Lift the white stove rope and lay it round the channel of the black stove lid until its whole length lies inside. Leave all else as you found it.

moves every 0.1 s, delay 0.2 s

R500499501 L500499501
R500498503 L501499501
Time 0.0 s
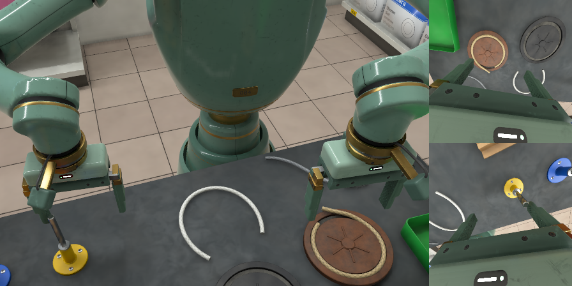C544 R446635348499600499402499481110e397593398 L550623341500600500402500481110e600572394

R499496507 L502499501
R501493514500497500500 L505498501
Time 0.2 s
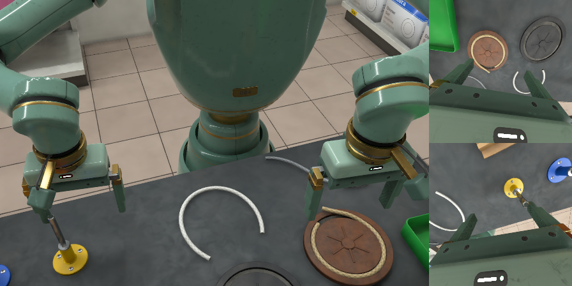C544 R446635348499600499402499481110e396593398 L550623341500600500402500481110e600572394

R503490521500494500500 L507498502
R510489527500487500500 L509497502
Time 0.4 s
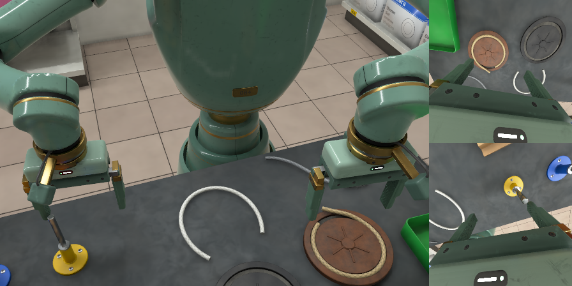C544 R446634350499600499402499481110e396592399 L550623341500600500402500482110e600572394

R519490531500480500460 L512497503
R527494531501473500460 L513498503
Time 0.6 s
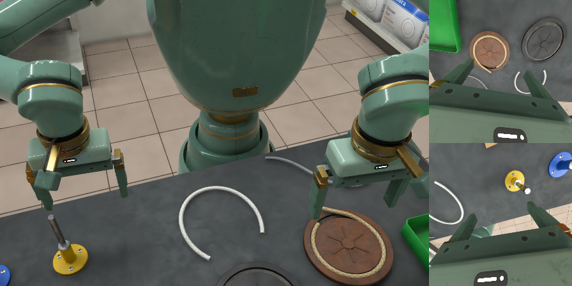C544 R447632354499600499403499475110e394591401 L552623342500600500402500482110e601571394

R533497528501467500460 L513498503
R536500525501463500464e518515484 L513498503
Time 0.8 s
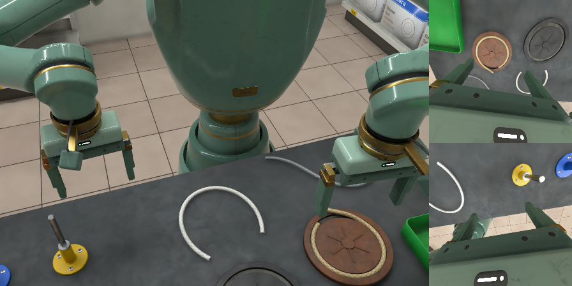C544 R451630361499600499409499460087e393589401 L554622342500600500402500482110e603571395

R537503522501461500500 L513498502
R538506520500461500500 L513499503
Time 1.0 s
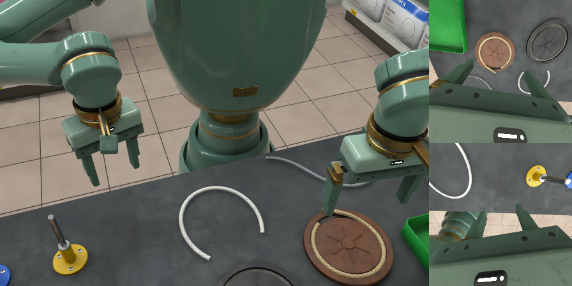C544 R458630366499600499421499438048e395591399 L557622343499600500402500481110e605571396

R539507518500461499500 L513499503
R540509516500460499500 L514499503
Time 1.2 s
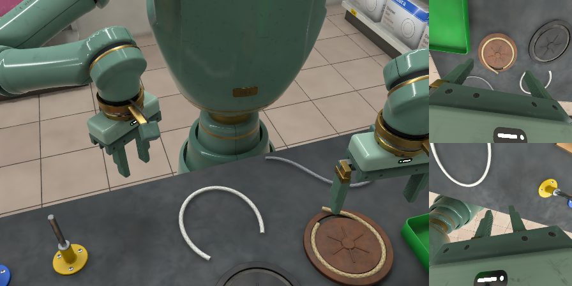C544 R466631371499600500442499419035e400594396 L560622343499600500402499482110e608571397

R540510514500460500500 L513499503
R538512512500461500500e534512482 L513499502
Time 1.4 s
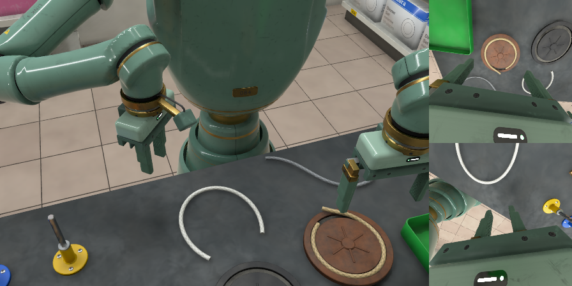C544 R474633375500600499467500406035e405598392 L562622344499600500402500482110e610571398

R535513511500463500500e531509485 L512499502
R531512509500467500500e527508489 L510499502
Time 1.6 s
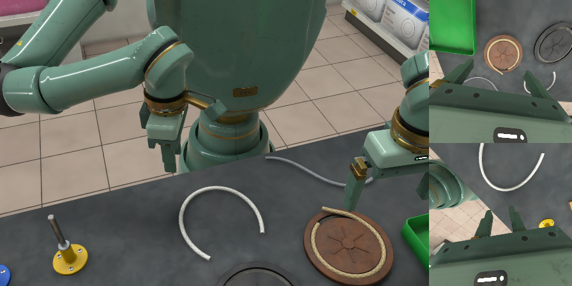C544 R482635377500600499496499400035e413602388 L565622344499600500402499482110e612571399

R526510507500471499500e524510494 L508499503
R519509505501478499500e519511498 L507500502
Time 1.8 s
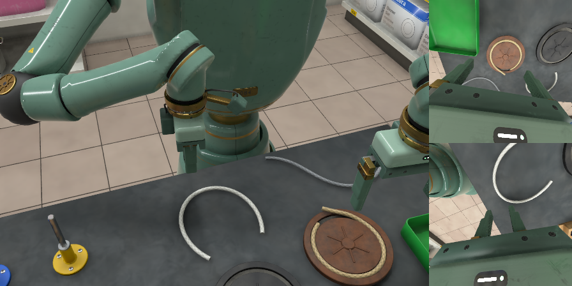C544 R489638379499600500522500402035e419604384 L568622344499600500402499481110e614571400

R513507503500485500500e512508499 L505500501
R507504502500491500500e507502498
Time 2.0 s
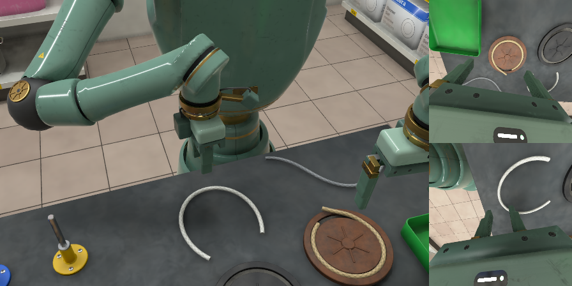C544 R494640381500600500541500409035e425605383 L569621345499600500402500482110e615571401

L501499501
hold
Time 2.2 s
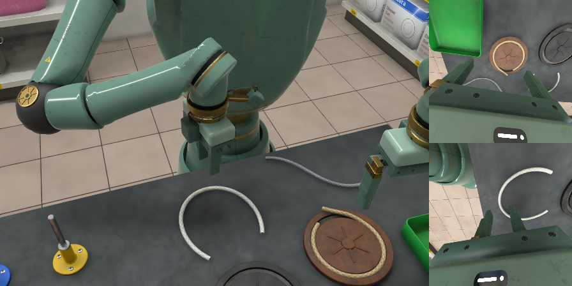C544 R497641381499600500549500413035e428607383 L570622345499600500402500482110e615571402

R500499500
hold
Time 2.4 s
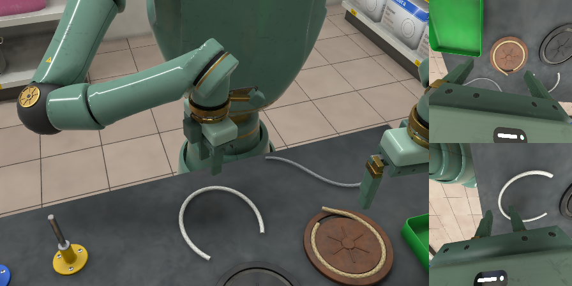C544 R497642381500600500551501414035e428607382 L570622345500600500402500482110e616571402

hold
R495509500500501500500
R491519499
R489528499500501500500
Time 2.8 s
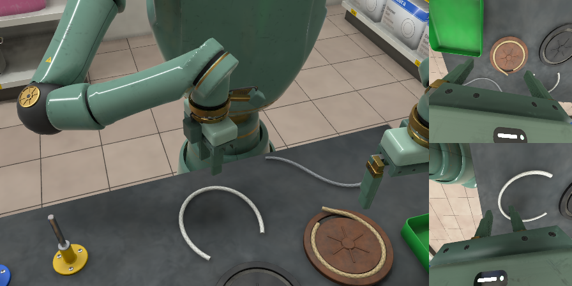C544 R497642381500600500551500414035e428607382 L570622345500600500402500481110e616571402

R490531499499501500500e492527526
R492529499499501500500e495526525
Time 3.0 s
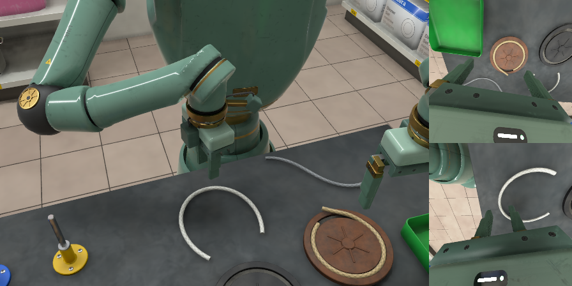C544 R495645381500600501550501413035e427610385 L570622345499600500402500481110e616571402

R495525500500501500500
R498518500
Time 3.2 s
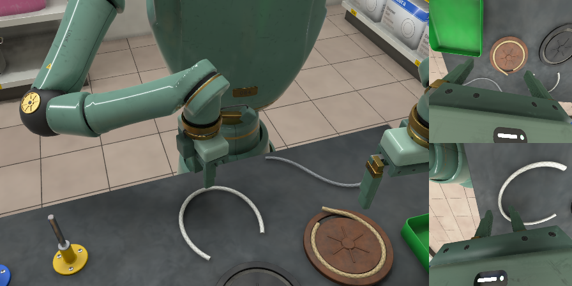C544 R493652380500600500549501413035e425615390 L570622345500600500402500482110e616571402

R499511500
R500505500
